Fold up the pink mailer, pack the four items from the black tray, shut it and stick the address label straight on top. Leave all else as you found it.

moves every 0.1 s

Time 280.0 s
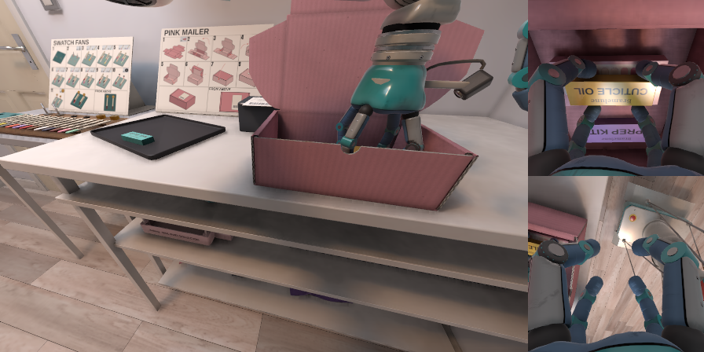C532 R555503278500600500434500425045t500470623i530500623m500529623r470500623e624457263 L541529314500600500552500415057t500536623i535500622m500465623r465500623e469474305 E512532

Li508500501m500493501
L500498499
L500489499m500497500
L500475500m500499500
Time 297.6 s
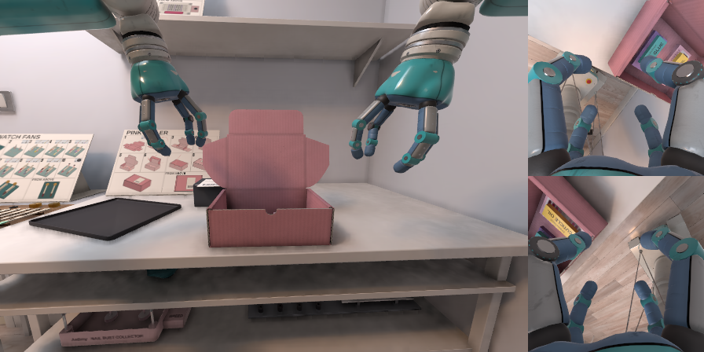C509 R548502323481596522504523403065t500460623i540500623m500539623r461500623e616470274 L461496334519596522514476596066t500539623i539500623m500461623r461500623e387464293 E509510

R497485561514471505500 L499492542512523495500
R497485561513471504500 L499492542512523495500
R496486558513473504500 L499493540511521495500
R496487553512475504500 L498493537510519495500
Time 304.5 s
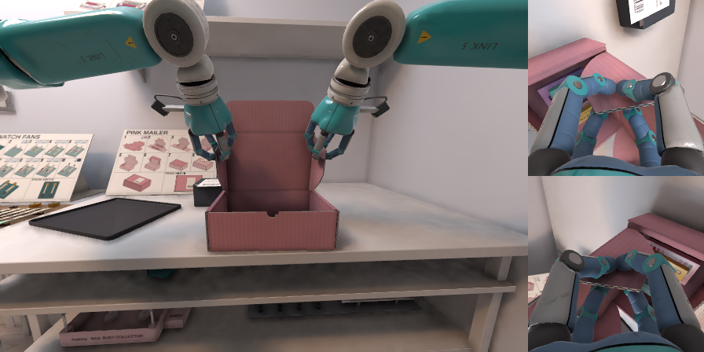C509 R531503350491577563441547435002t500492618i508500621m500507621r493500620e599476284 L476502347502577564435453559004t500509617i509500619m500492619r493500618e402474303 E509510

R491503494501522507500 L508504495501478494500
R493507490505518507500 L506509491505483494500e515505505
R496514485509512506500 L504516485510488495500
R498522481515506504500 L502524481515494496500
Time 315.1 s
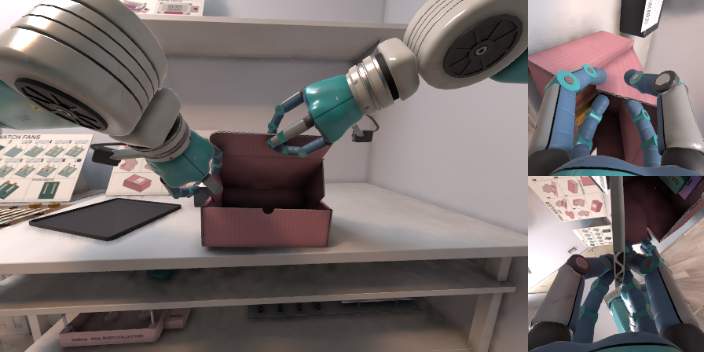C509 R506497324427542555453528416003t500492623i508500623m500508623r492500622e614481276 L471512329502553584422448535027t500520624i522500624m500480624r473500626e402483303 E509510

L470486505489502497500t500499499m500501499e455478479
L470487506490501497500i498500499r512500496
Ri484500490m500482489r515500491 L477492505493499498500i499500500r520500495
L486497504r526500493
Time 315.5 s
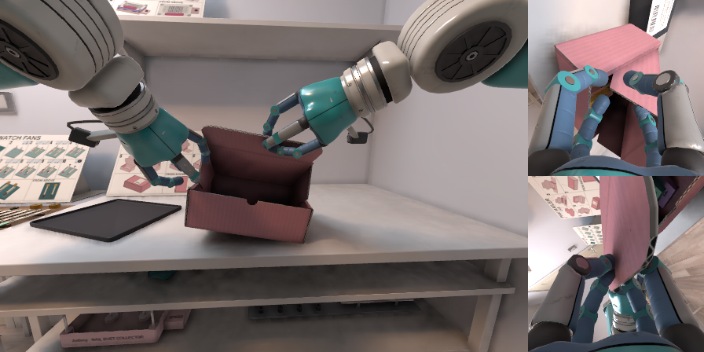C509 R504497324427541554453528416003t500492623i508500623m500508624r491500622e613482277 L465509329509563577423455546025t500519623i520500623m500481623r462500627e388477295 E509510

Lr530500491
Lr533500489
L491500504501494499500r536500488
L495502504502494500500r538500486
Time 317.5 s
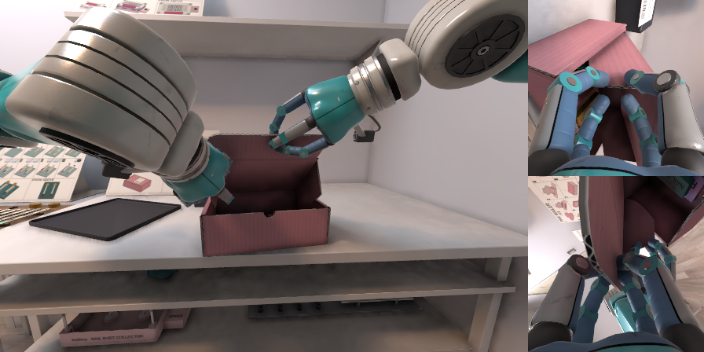C509 R507497324428542555453528416003t500492623i507500622m500508623r492500622e614481276 L477515327496544590423442526026t500520624i518500623m500481623r482500623e412486305 E509510

Lt500497499
L502498495497498498500i499500499e507485503
L504497487492494496500t500496499e516469506
L503496483488493495500i501500500e513474504
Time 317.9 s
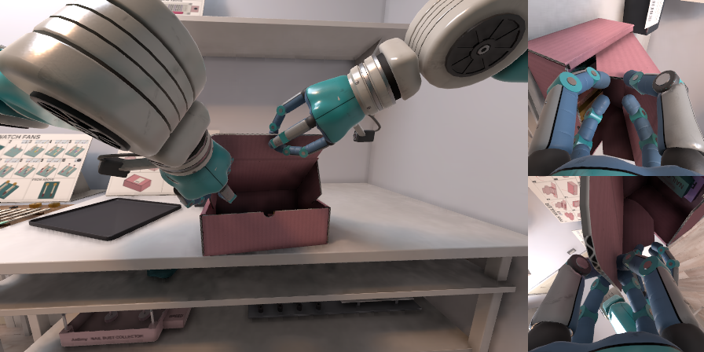C509 R507497324428542555453528416003t500492623i507500622m500508623r492500622e614480276 L478515324495549587420445526025t500519623i517500622m500481623r481500623e415480307 E509510

L498499484487495495500t500497499e501492500
L491503487487497495500t500501500i502500501e485502498
L486506490488499495500
L484507492489501495500
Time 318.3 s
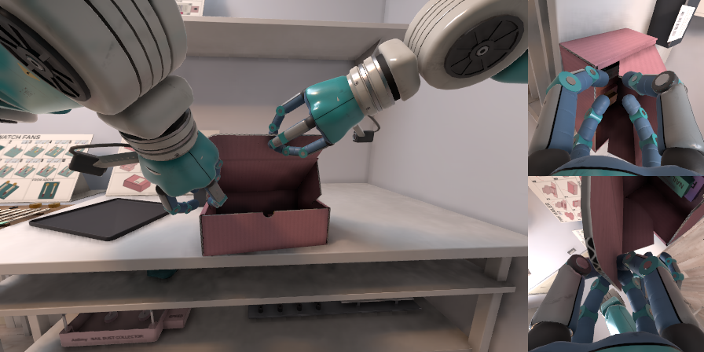C509 R506497324428542555453528416003t500492623i507500622m500508623r492500622e614481276 L475517318496566575415459532024t500518623i519500623m500481623r481500623e411479306 E509510

L483507492489502494500t500501500
L478501500487502494500
L468489513486503495500
L462480522486504494500
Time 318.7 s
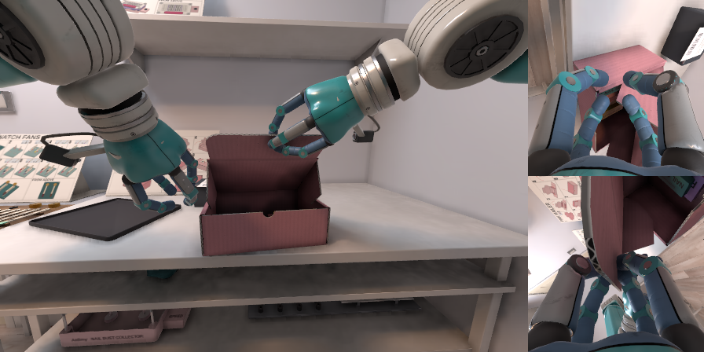C509 R506497324428542555453528416003t500492623i507500622m500508623r492500622e614481276 L463516320505579561413473542025t500519623i519500623m500481623r481500623e392477298 E509510

Rt500512493i487499492r513499493e500500500 L460477525486505493500e443473456
L466479528486505493500
L475483533488505493500
L488491539489504493500
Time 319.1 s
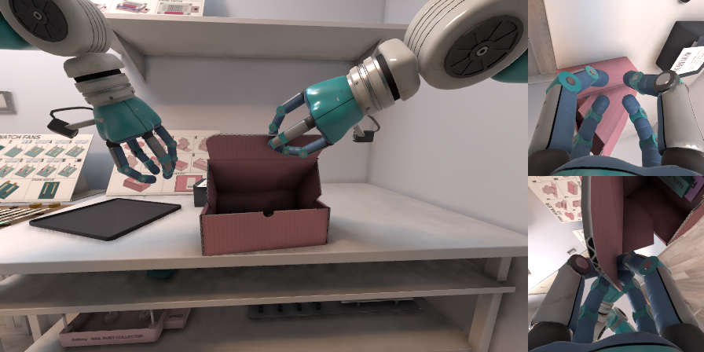C509 R507497324428542555453528416003t500492623i507500622m500508623r492500622e614480276 L450509333518588544415492551025t500519623i519500623m500481623r481500623e374468282 E509510

L500497545491504492500
L507501549492504492500
L509503550492503492500
L509502550492503493500
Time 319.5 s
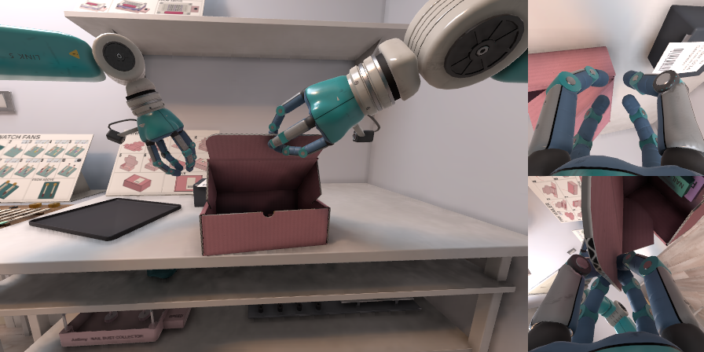C509 R507497324428542555453528416003t500492623i507500622m500508623r492500622e614480276 L453509354531590531418509556025t500519623i519500623m500481623r481500623e381473289 E509510

L509502551492503493500
L506502539494502494500
L503500519
hold
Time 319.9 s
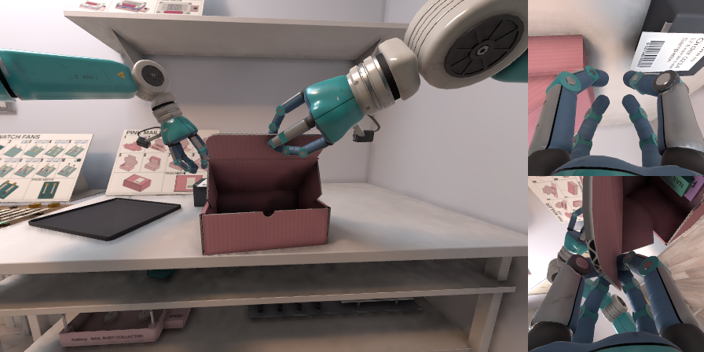C509 R507497324428542555453528417003t500492623i507500622m500508623r492500622e614480276 L455510367538589523420519557025t500519623i519500623m500481623r481500623e392476297 E509510

L499498499501500500500
L499499499
hold
L509502501500501501500t500496500i495500500m500504500r505500500
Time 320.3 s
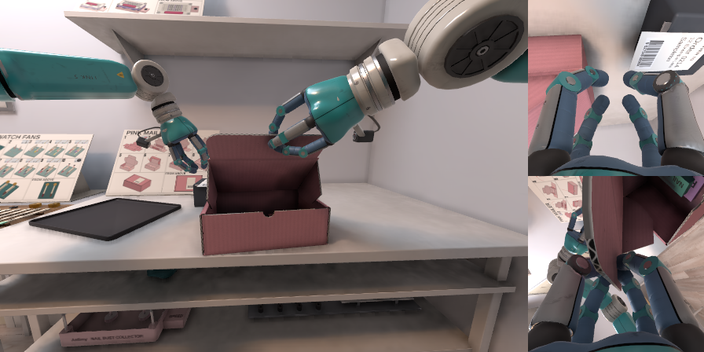C509 R507497324428542555453528416003t500492623i507500622m500508623r492500622e614480276 L455510367538589524420519557025t500519623i519500623m500481623r481500623e392476297 E509510

L525508506501503502500
Rt500512492i487499492m501482489r513499492 L537512510501505504500t500496500i495500500m500504500r505500500
Ri487499492r513499492 L541513511501506504500t500496500i495500500m500504500r504500500
Ri487499492r513499492 L541513511501506504500t500498499i496500498m500503499r504500498
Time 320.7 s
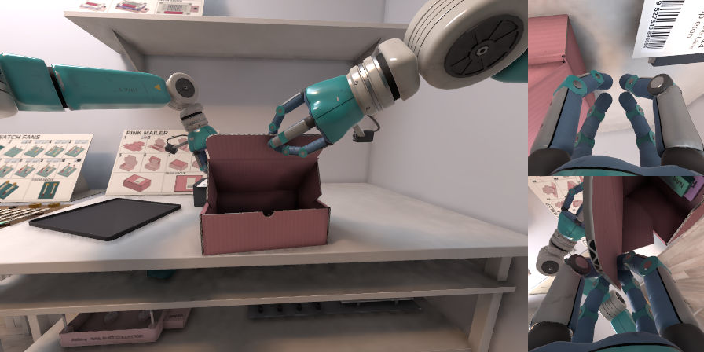C509 R506497324428542555453528416003t500492623i507500622m500508623r492500622e614480276 L471516372535591521424515564014t500513623i513500623m500486623r487500623e404478304 E509510

Ri487499492r513499492 L541513511501506504500t500490495i485500492m500515493r516500492
Ri487499493m501482489r513499493 L540513511501505504500t500498499i496500498m500504498r504500498
Ri487499493m501482489r513499493 L540513511501505504500t500493497i490500495m500510495r510500495
Ri487499493m501482489r513499493 L535515508501504503500t500494496i490500494m500510494r510500494
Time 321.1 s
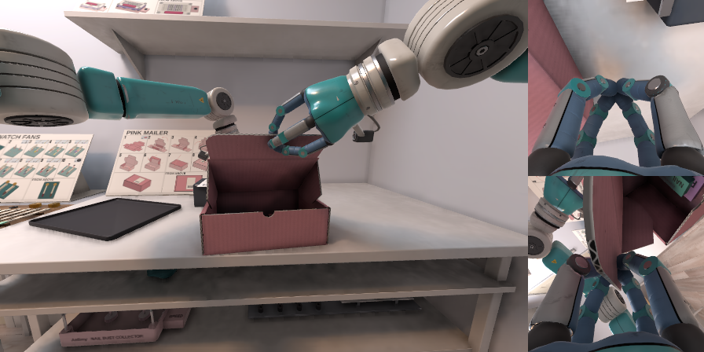C509 R506497324428542555453528416003t500492623i507500623m500508623r492500622e614480276 L488523377532593519429510570004t500509621i506500620m500492620r494500620e425479308 E509510

Ri487499492m501482488r513499492 L526518502t500500501i499500500m500501500r501500500
Ri487499492m501482488r513499492 L518520497t500503502i504500502m500497502r496500502
Ri487499492m501482488r513499492 L515521495500500500500t500501501i501500501m500500501r499500501
Ri487499492r513499492 L513516494t500502501i504500502m500498502r495500502
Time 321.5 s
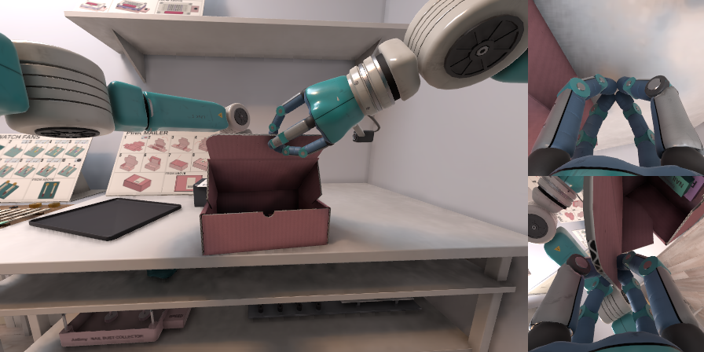C509 R507497324428542555453528416003t500492623i507500623m500508623r492500622e614480276 L495531377531593519429509570007t500511622i508500621m500490622r492500621e435483308 E509510

Ri487499492r513499492 L507507492t500501501r496500502
Ri487498493m501482489r513499493 L502501493i503500502
Ri487498493m501482489r513498493 L500499496
Ri487498492m501482488r513498492
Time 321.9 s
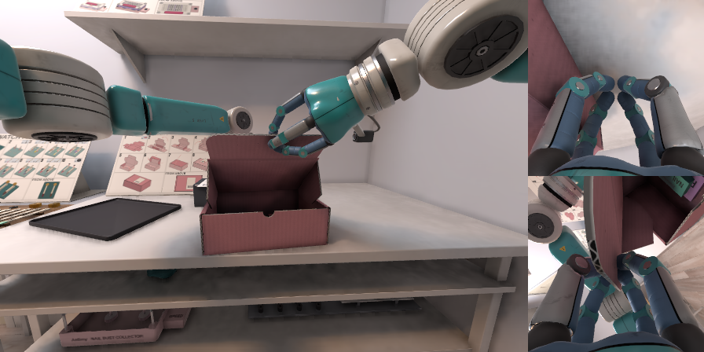C509 R507497324428542555453528416003t500492623i507500623m500508623r492500622e614480276 L497533374531593519429509570010t500512623i512500623m500489623r488500623e434484308 E509510

Ri487498492m501482489r513498492
Ri487498492m501482489r513498492
R500500499505499501500i487498492m501482488r513498492
R500503498512497502500i487498492m501482488r513498492
R500505498517496502500i487498492m501482488r513498492
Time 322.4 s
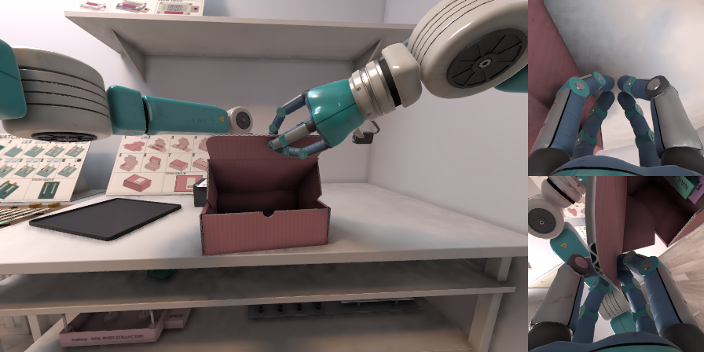C509 R506498324426537556454534418002t500492622i507500623m500508623r492500622e615484275 L497533374531593519429509570010t500512623i512500623m500489623r488500623e434484308 E509510

R500506499519496502500i487498492m501482489r513498492
R500506500520496502500i487498492m501483489r513498492e501543489 Lm500499500
R500506500520496502500i487498492m501483490r514498492e498550486
R500507501521496502500i486498493m501484490r514498492e495552483
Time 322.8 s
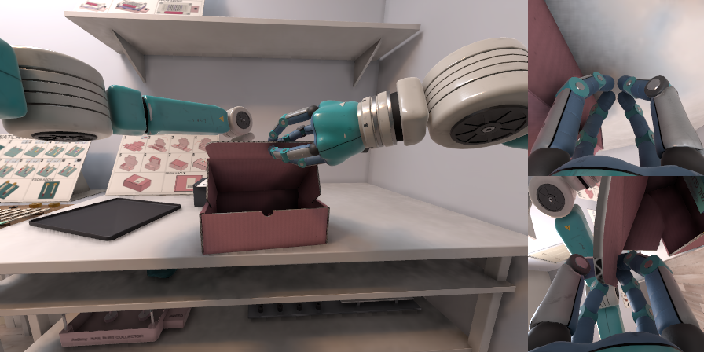C509 R506500323421519559458554427001t500492622i508500622m500507623r491500623e616500271 L497533375531593519429510570008t500512623i512500623m500490622r488500623e434484308 E509510

R500508502521497502500i486498492m501484490r515498491e492551481 Lm500497501
R500509503521498502500i486498492m501484490r515498491e489551478
R500511503521499503500i486498492m501484490r515498491e484553475 Lm500496501
R500513504521501503500i486498493m501484491r515498491e480551473
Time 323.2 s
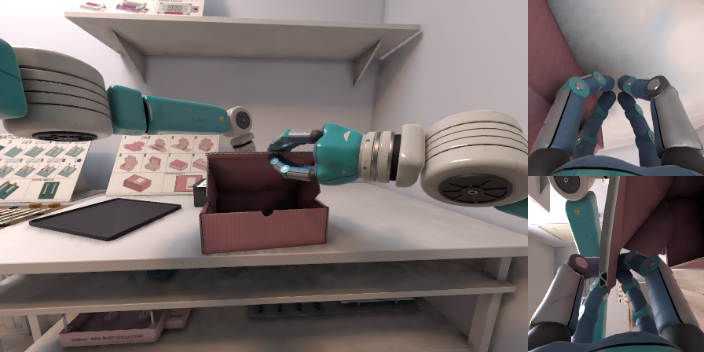C509 R506503323418498557459572444001t500492622i508500622m500507623r491500623e612521262 L497533375531593519429510570008t500512623i512500623m500491622r488500623e435484308 E509510

R501514504521502503500i486498492m501484490r515498490e480543475 Lm500495502
R500515508521501503500i487498493m501484490r515498491 Lm500494502
R499517513520501503500i487498493m501484490r515498491
R499518516515501502500i487498492m501484489r514498491 Lm500494502
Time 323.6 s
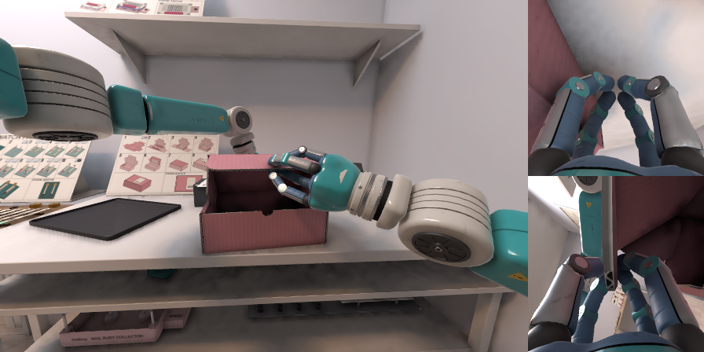C509 R505508325419476554454583468002t500492622i507500622m500507623r492500622e604535254 L497533375531593519429510570008t500512623i512500623m500490622r488500623e435484308 E509510

R498518519509501501500i488498493m501483489r514498492 Lm500493502
R498514517i488498493m501482489r513498493
R499512512499501499500t500512494i485500491r513500492 Lm500492503
hold
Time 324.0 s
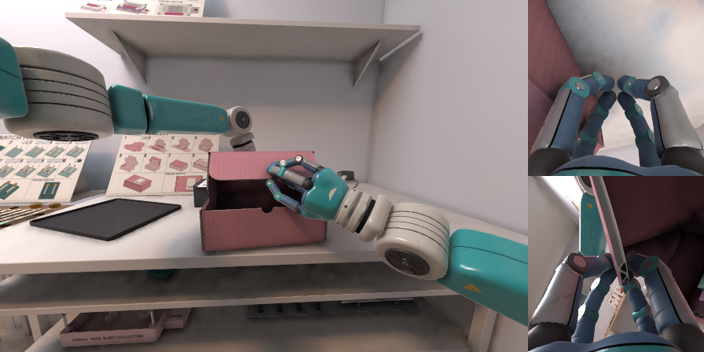C509 R505511329420468550453585478005t500491623i508500623m500509624r493500622e601537255 L497533375531593519429510569007t500512623i512500623m500491622r488500623e435484309 E509510

Lm500490504
R500509507
Rt500496499i503500500m500503500r497500500 Lm500490503
Lm500490503
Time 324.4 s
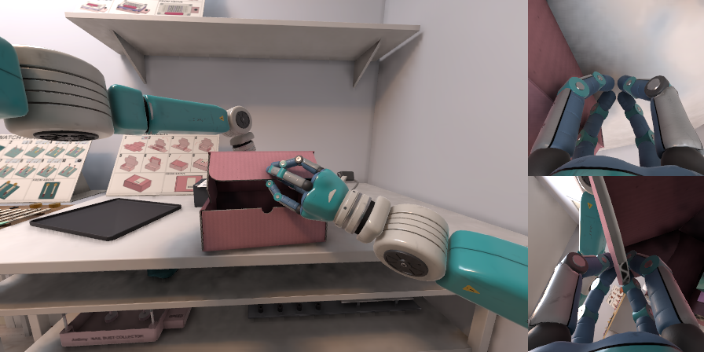C509 R504511329420468551453586479007t500489622i509500623m500509624r492500622e600537255 L497533375531593519429510569008t500512623i512500623m500490623r488500623e435484309 E509510

Rt500490504i503500500r497500500 Lm500489503
Rt500490503i503500500m500503500r498500500
Rt500489503i503500500m500503500
Rt500489502i503500500m500503500r501500500
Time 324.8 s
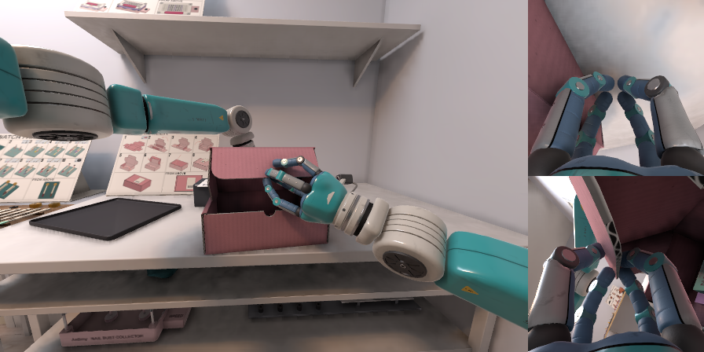C509 R504513330420470552453585476024t500476626i512500623m500513624r489500622e600537255 L497532375531593519429510570014t500512623i512500623m500485625r488500623e435484308 E509510

Rt500489502i503500500m500503500r502500500 Lm500494501
Rt500489502i503500500m500503500r503500500 Lm500496501
Rt500489501i503500500m500503500 L502501497
Rt500489501i503500500m500503500 Lm500498500
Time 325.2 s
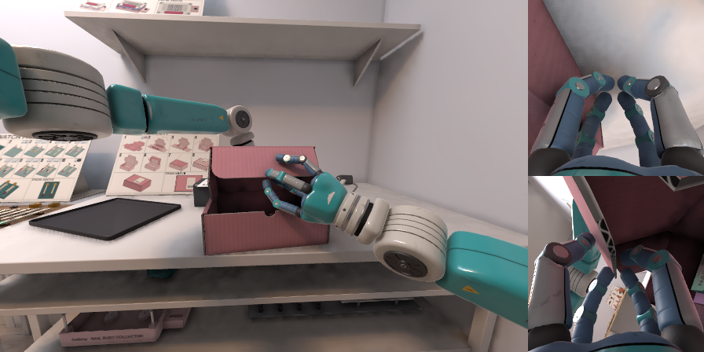C509 R505513331420471552453585475041t500462628i515500622m500516624r488500623e601536255 L497533375531593519429510570014t500512623i512500623m500484624r488500623e435484308 E509510

Rt500489500i503500500m500503500r505500498
Rt500489500i503500500m500503500r507500497 Lm500499500
Rt500489499i503500500m500503500
Rt500497498i503500500m500503500 Lm500499501
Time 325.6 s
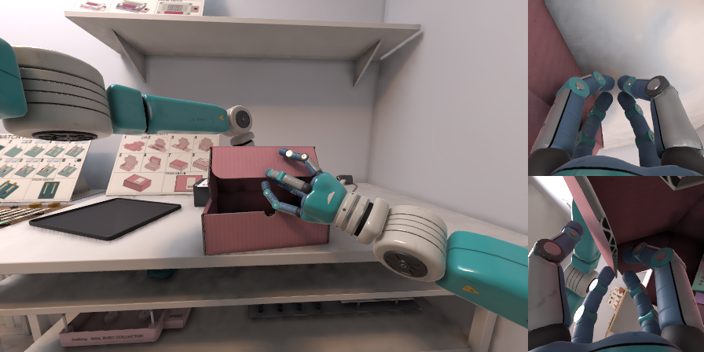C509 R505513331420471552453585475058t500448628i519500622m500520624r490500623e601536255 L497533375532593519429510570012t500512623i512500623m500486624r488500623e435484308 E509510

Rt500489498i503500500m500503500r507500497 Lm500499501
Rt500489498i503500500m500503500 Lm500500501
Rt500489498i504500500m500503500 Lm500500499
Rt500489497i504500500m500503499r506500497
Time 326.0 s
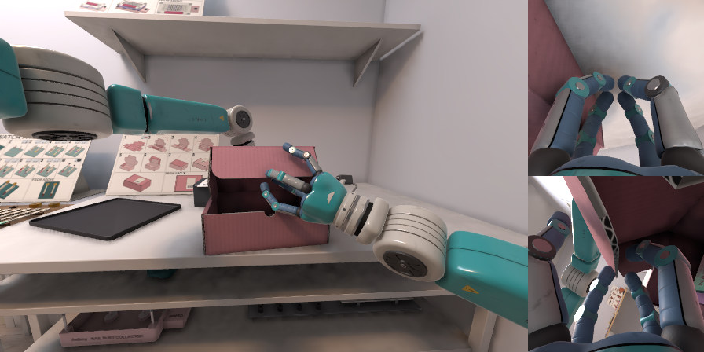C509 R505513331420471552453585475073t500437625i522500622m500523624r490500623e601536255 L497533374531593519429510570011t500512623i512500623m500488623r488500623e435484308 E509510

Rt500489496i504500500m500503499 Lm500500499
Rt500489496i505500500m500503499r505500497 Lm500499501
Rt500489495i505500500m500503499
Rt500490495i505500501m500504500
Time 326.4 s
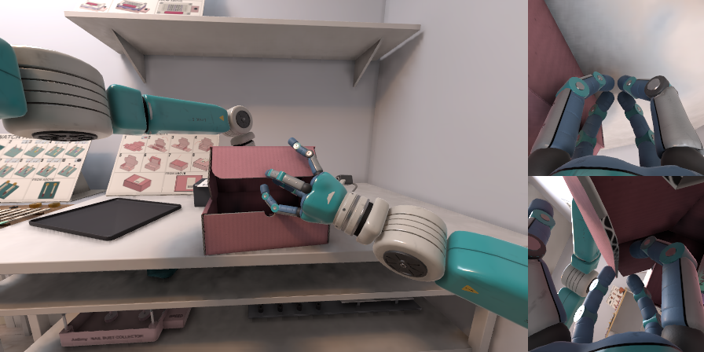C509 R504513331420471552453585475090t500423620i528500622m500526623r490500623e601536255 L497533374531593519429510570011t500512623i512500623m500488623r488500623e435484308 E509510

Rt500492496i506500501m500505500
Rt500494498i506500501m500505501r506500497
Rt500496498i505500500m500505500
Rt500496498i505500500m500505500
